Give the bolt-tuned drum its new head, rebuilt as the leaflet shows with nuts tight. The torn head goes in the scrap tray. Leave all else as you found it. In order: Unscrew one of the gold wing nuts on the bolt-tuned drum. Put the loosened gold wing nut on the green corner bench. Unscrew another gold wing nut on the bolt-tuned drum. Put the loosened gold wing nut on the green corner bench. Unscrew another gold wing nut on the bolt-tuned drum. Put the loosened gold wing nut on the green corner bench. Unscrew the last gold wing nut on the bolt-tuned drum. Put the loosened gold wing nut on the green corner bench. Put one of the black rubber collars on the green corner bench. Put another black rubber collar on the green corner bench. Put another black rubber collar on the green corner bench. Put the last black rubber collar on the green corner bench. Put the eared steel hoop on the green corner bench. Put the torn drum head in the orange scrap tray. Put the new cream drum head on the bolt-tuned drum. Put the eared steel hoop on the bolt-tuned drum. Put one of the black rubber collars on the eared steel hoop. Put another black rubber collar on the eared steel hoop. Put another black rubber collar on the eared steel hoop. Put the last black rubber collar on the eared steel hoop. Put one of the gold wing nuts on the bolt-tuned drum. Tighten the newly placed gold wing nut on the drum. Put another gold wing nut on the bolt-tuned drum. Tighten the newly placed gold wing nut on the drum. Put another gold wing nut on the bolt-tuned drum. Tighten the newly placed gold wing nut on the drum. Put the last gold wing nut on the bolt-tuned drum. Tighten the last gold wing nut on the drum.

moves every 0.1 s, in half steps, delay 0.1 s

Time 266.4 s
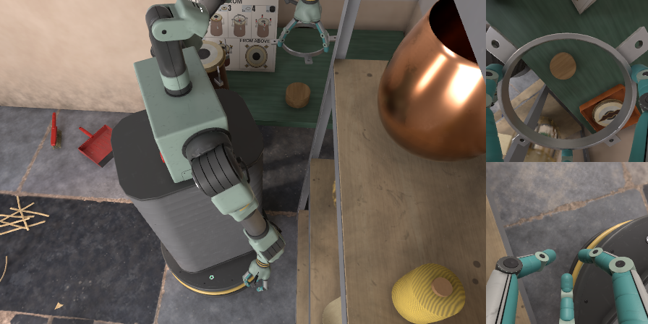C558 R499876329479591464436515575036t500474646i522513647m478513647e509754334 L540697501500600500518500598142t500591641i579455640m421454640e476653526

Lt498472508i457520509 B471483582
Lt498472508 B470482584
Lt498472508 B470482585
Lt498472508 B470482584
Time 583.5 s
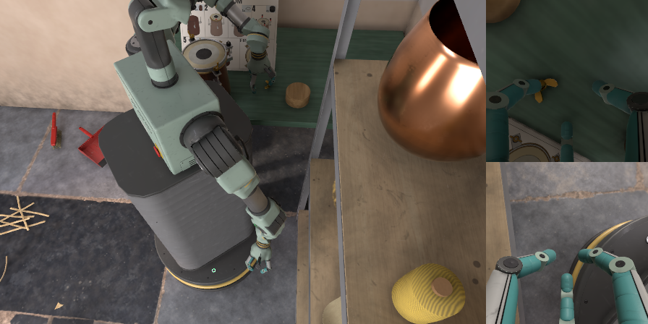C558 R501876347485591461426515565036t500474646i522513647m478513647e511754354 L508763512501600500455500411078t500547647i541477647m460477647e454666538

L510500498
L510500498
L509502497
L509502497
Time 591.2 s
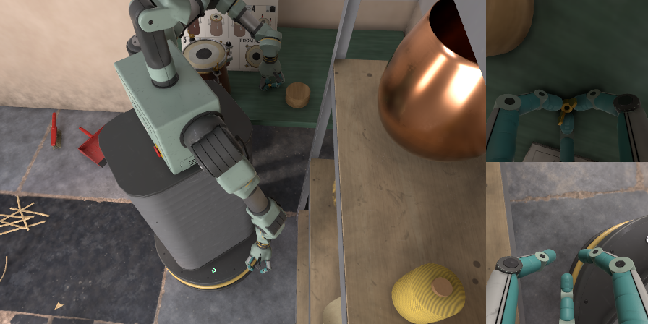C558 R501876347485591461426515565036t500474646i522513647m478513647e511754354 L519769514500600500436500423015t500517632i513492632m487493632e463671534

L499496498i495503497m504502497
L499490498t500496498i495503497m504502498
L499482498
L497474499
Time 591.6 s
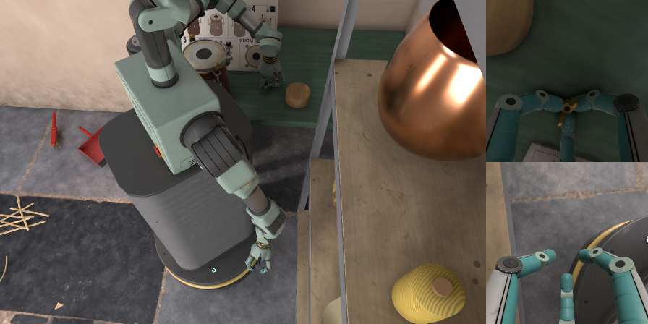C558 R501876347485591461426515565036t500474646i522513647m478513647e511754354 L519768514500600500436500423011t500515631i512493632m489495630e463670534

L497470499
hold
L499486498
Li494504496
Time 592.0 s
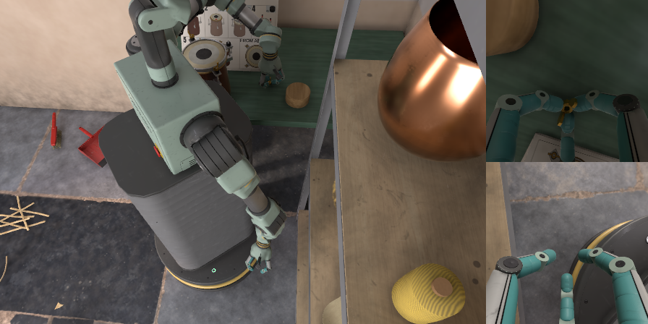C558 R501876347485591461426515565036t500474646i522513647m478513647e511754354 L518765514500600500436500423011t500515631i512493632m489495631e462668534

Lm504501498
hold
L497494499500492500500t500496498i493505495m505501498
L497476499500460500500t500493496i490507492m508503495
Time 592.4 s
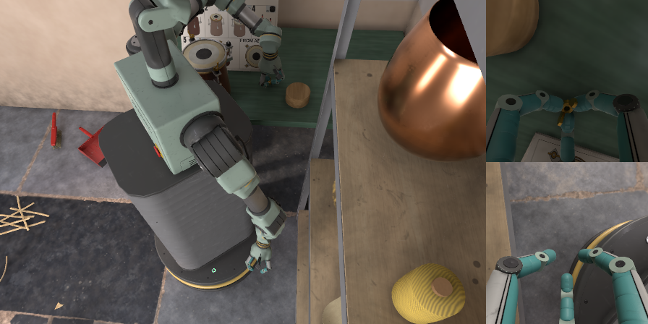C558 R501876347485591461426515565036t500474646i522513647m478513647e511754354 L518765514500600500437500422011t500515631i512493632m490495630e462668534

L497454499500422500500
L496436500502390499500i489507492
L491430499502376499500
L487428500500370500500e477468508
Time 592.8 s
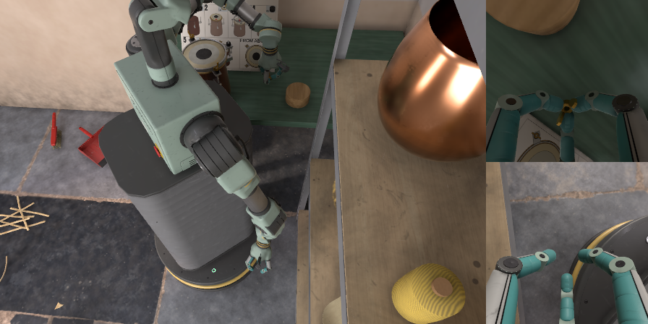C558 R501876347485591461426515565036t500474646i522513647m478513647e511754354 L518756514501600500487501401010t500514631i512493632m490495630e459664536

L485428499500368500500t500495497i490507492
L483428500500368500500
L478430499500368500500m507502496
L475432501500368500500
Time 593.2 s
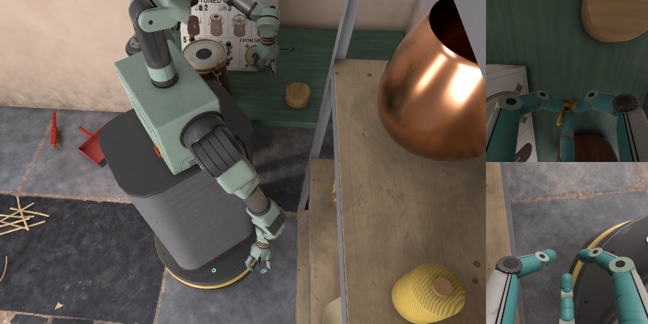C558 R501876347485591461426515565036t500474646i522513647m478513647e511754353 L515744514500600501562500422010t500514631i512493632m490495630e454658537

L473432501500368500500
L471434502500368500500
L468434501500368500500
L464436500498370501500
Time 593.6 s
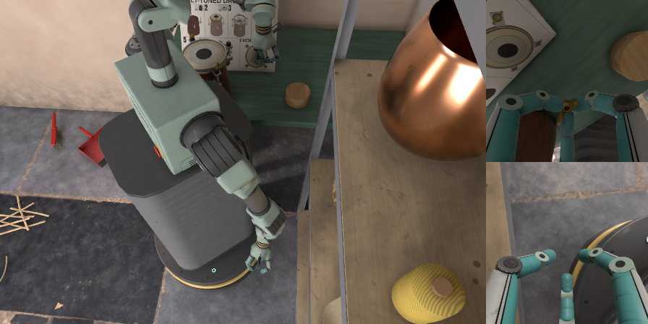C558 R501876347485591461426515565036t500474646i522513647m478513647e511754353 L510732515500600501599500490010t500514631i512493632m490495630e447655539

L462438501499370503500
L460440502499370503500
L458442503501368502500e460482506
L455442504500368500500
